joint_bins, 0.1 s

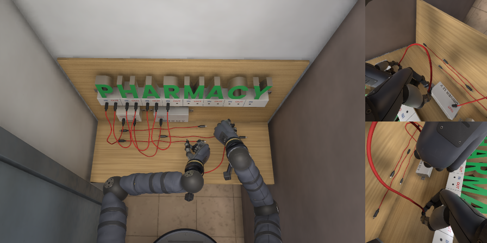R joints 44 14 -23 116 16 -99 -47, 600 -161 240, 60 -48 -64, 52 84 -14, 1, tips 13 35 124, 17 57 125, 7 45 63, -10 43 56, -22 42 51. L joints 62 10 -63 115 17 -103 -28, 536 -3 215, 73 49 -48, -33 87 38, 0, tips 11 -36 124, 24 -54 126, 7 -45 63, -10 -43 56, -22 -42 51. Torso joints 701. Base. Camera 190 21 1287, 39 1 -92, 2 -100 0

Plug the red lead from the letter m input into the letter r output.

130 128 129 129 134 132 123 1 128 128 128 128 128 128 128 128 128 128 128 128 128 128 128 135 135 137 124 148 135 110 2 130 128 128 128 129 127 128 128 128 128 128 128 128 128 128 128 128 128 128
